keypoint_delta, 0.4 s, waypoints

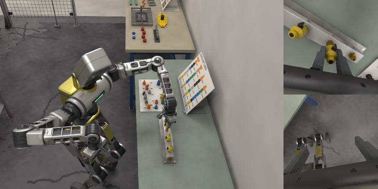R -177 1099 677, 0 100 0, -50 0 -86, 110. L 216 1326 1084, 0 100 0, -35 0 94, 24. Base. Camera 2193, 2 70 72, 100 -3 0

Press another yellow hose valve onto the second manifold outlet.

R501500501 L501505498508500478491500523 B500500500
